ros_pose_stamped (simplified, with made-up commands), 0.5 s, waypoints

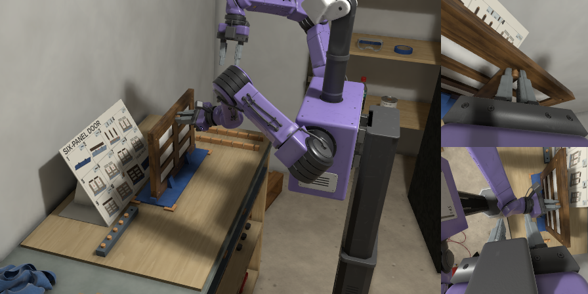R 401 -123 1345, 0 34 -94, 100 0 0, 40. L 576 -122 1113, 94 -17 -29, 0 -87 50, 14. Base. Camera -21 1411 1924, 24 -84 -49, -96 -29 3
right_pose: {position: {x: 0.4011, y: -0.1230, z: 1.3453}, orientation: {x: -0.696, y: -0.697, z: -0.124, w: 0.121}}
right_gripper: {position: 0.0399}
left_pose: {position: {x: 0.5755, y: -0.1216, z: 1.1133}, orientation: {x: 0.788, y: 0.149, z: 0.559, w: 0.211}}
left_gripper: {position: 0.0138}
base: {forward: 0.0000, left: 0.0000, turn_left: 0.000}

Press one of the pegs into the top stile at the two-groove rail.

right_pose: {position: {x: 0.4011, y: -0.1222, z: 1.3454}, orientation: {x: -0.696, y: -0.697, z: -0.124, w: 0.121}}
left_pose: {position: {x: 0.5930, y: -0.1213, z: 1.1145}, orientation: {x: 0.798, y: 0.153, z: 0.544, w: 0.209}}
left_gripper: {position: 0.0000}
base: {forward: 0.0001, left: 0.0000, turn_left: 0.000}
